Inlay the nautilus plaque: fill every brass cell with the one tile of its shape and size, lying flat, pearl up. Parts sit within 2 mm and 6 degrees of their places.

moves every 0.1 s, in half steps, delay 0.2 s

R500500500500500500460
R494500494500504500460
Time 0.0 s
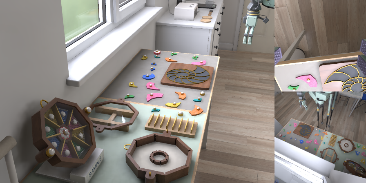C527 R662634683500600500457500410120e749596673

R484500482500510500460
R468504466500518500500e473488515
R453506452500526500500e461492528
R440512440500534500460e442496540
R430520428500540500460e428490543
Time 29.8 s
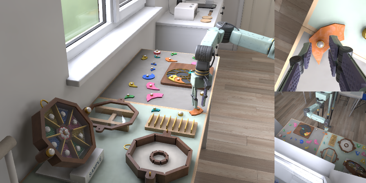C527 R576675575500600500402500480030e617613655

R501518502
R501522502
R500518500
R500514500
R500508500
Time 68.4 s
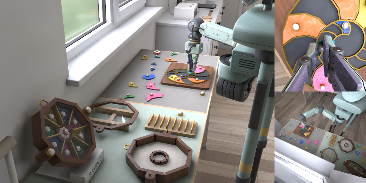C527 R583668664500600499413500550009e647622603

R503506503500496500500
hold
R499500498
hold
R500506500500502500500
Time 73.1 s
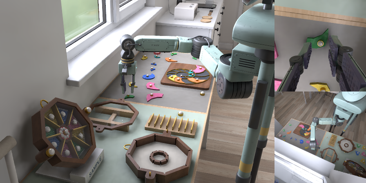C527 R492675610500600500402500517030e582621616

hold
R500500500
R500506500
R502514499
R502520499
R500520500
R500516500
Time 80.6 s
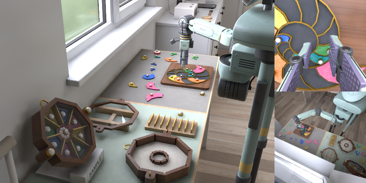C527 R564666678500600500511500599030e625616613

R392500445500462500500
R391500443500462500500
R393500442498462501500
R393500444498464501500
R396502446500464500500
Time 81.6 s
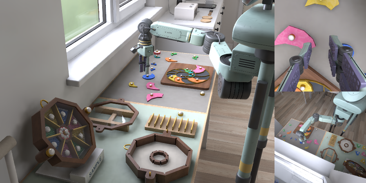C527 R509667650500600500448500585030e590617617

R459532478499486503500
R479530488499492503500
R492516496
hold
R500500500
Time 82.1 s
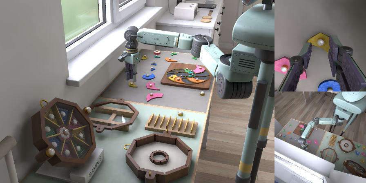C527 R496675643500600500435500576030e582620616

hold
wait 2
R503510501
R503518501
R503522501
R500518500
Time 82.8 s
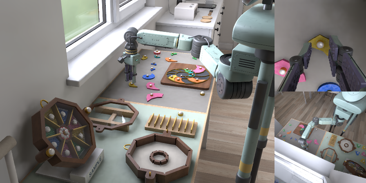C527 R496677644500600500435500576030e582621616

R500512500
R500508500
hold
hold
R500500500500500500470
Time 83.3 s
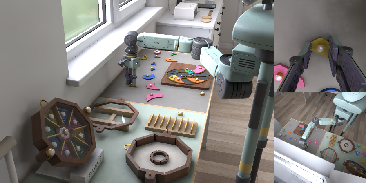C527 R496680644500600500435500576030e582623616

hold
hold
hold
hold
hold
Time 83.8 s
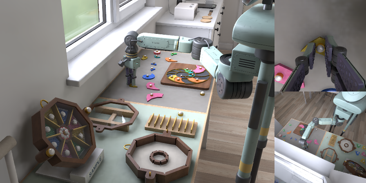C527 R496680644500600500435500576014e582623616

hold
hold
hold
hold
R500484500
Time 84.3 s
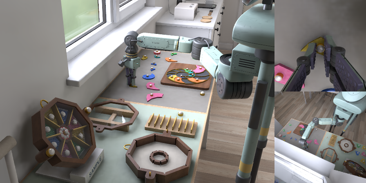C527 R496680644500600500435500576013e582623616

R500466500
R504446501500504500500
R513436506502510499500
R538442526500534500500
R562460541499556498500
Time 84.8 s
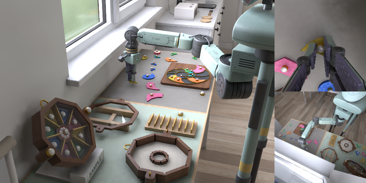C527 R497670644500600500438500578013e583618616

R576476551500568500500
R575486549500568500500
R577494549500570500500e554504503
R578498550500570500500e549506503
R577500549500570500500e550498498
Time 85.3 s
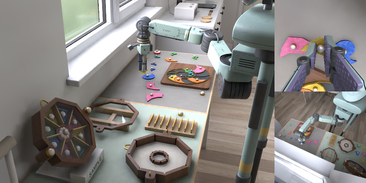C527 R516663656500600500492500600013e597614617

R577500549499570498500
R578502550499570498500
R575504549500570500500
R576508551502570499500
R574512547502566499500
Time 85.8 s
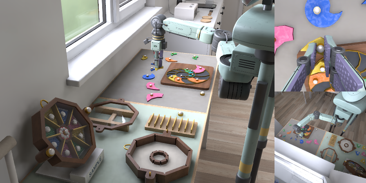C527 R537664669500600500554500584013e609614616

R566518541500558500500
R553522533500548500500
R535524524500532500500
R519522513502518499500
R510514505502510499500
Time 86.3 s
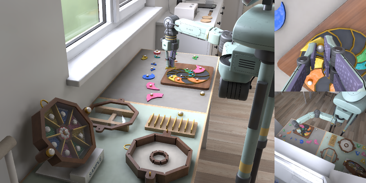C527 R553669680500600500588500548013e615616615

hold
hold
hold
R498506501500492500500
R499514503500486500500
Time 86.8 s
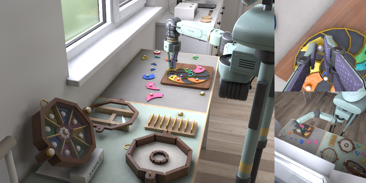C527 R554670680500600501589500545013e616617615

R499518503
R500516500500496500500
R500514500
R500512500
R500510500
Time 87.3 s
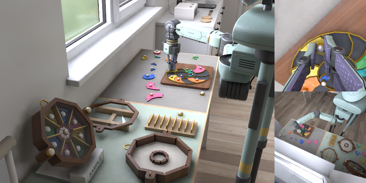C527 R554674680500600501586500551013e616619615

R500508500
R500508500
hold
hold
R500500500500500500510
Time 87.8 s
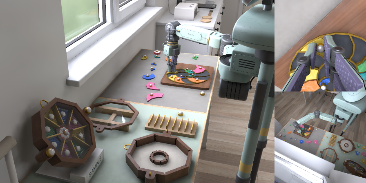C527 R554676680500600500586500551012e617620615

R500500500500500500507
hold
hold
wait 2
R500484500
R497468497500502500510
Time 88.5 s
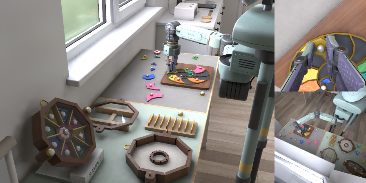C527 R554676680500600500586500551020e617620615

R489458478500508500500
R479460454498514501500
R468470426500522500500
R458480404500530500500
R453490395497534499500e517492494
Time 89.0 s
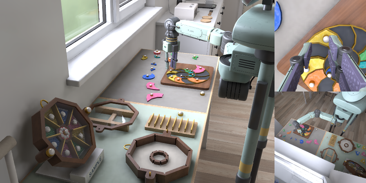C527 R550667674500600500589500545030e619614614

R453494393497536499500
R453500395498534501500
R453500393498534501500
R451502396498534501500
R451504396498534501500
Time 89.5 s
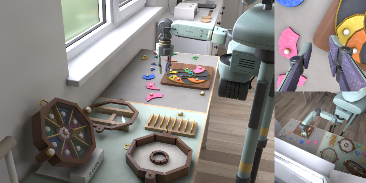C527 R538665646500600501599500515030e622611613

R453510393498536501500
R454518397498534501500
R462528416498528501500
R469532437498520501500
R481532460498514501500e479516507
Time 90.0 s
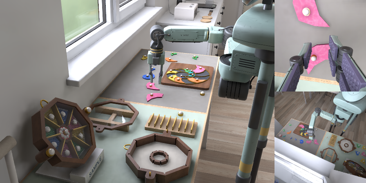C527 R526668619500600501599500484030e615608614

R491528478
R497516490500502500500
hold
hold
hold
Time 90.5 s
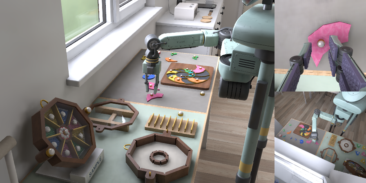C527 R522675611500600500597500476030e612610615

hold
R501512502
R503522501
R503524501
R502518499
R500512500
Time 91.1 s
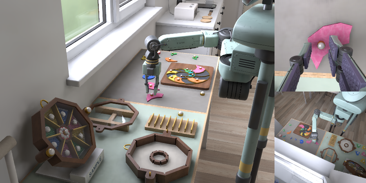C527 R522678611500600500597500476030e612612615

R500508500
R500504500
hold
R500500500500500500470
hold
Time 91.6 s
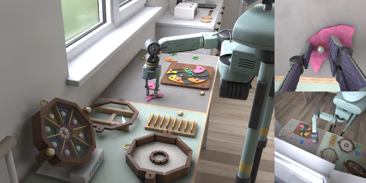C527 R522680611500600500597500476030e612613615

hold
hold
hold
hold
hold
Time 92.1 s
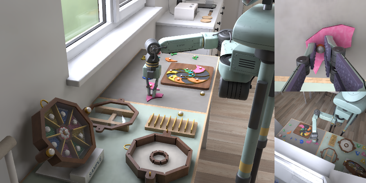C527 R522680611500600500597500476014e612613615

hold
hold
hold
R500484500
R500464500
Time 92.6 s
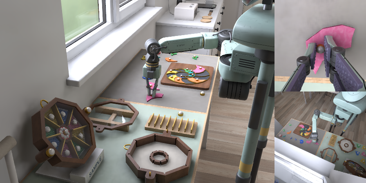C527 R522680611500600500597500476013e612613615

R505444503500496500500
R513434508500486500500
R531444525500462500500
R552464542500440500500
R562480549497430499500
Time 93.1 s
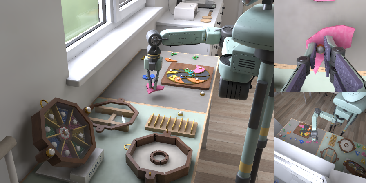C527 R526667614500600501599500489013e616607613

R562488549499428498500
R562492547500426500500e551528490
R562494549500424500500
R563498551500426500500
R562500549502426499500
